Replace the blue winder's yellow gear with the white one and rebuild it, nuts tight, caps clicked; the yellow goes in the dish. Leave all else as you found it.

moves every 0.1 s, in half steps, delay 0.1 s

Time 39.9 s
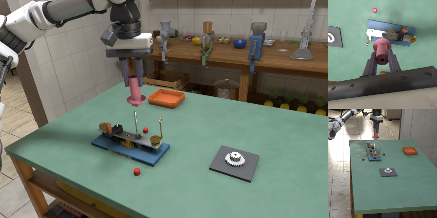C529 R481561395500600500401500515025e397528411

R571566541
R561584536
R551594531
R543600527
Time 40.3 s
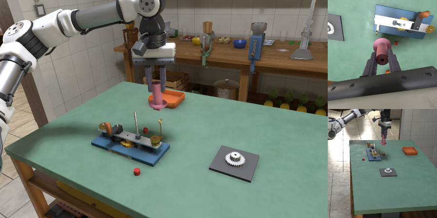C529 R495575403500600500401500515025e407535415

R537600521
R531596517
R521578512
R511554507
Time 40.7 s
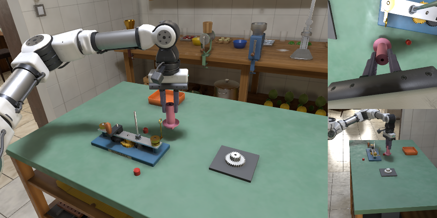C529 R503596408500600500401500515025e413545418

R503530501
hold
hold
hold
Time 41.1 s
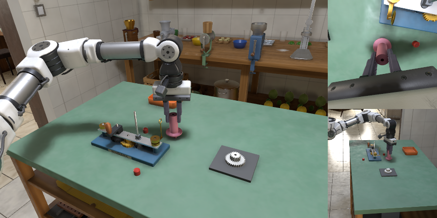C529 R503601408500600500401500515025e413546418

R498504501500498500512
hold
hold
hold
hold
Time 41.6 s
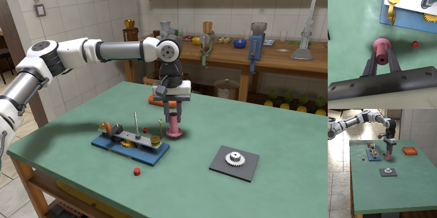C529 R503601408500600500401500514036e413546418

hold
R500494500
R500474500
R500450500
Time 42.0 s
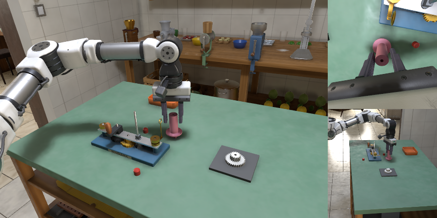C529 R503600408500600500401500514037e412546418

R493426498500502500500
R482420498500506500500
R453458493498512501500
R427508489498520501500
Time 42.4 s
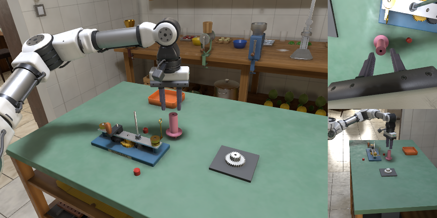C529 R501586408501600500401501517037e409540417

R409528487500524500500
R402522487500526500500
R402514485501526502500
R400510486499526503500e404512491
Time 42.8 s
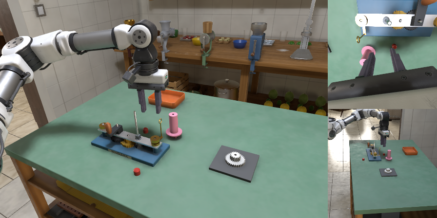C529 R481590405501600500406501534037e389544418

R400510486498526501500
R406512486498524501500
R437524490501518502500
R469536496
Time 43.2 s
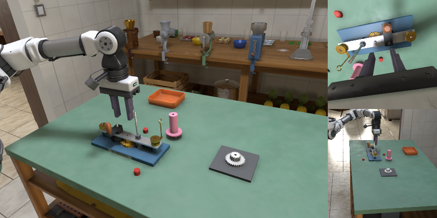C529 R461593402501600500413501550037e371548415

R491528499
R497510499498500501500
hold
hold
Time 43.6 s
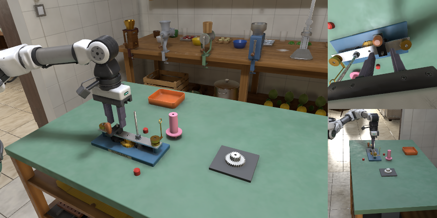C529 R459597402500600500414500552037e370550415

R500514500500500500495
R500528500
R501530502
R500524500
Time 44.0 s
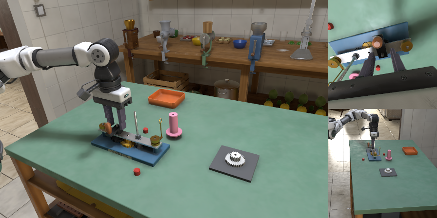C529 R459601402500600500414500552037e369552416

R502512499
hold
R500500500
hold
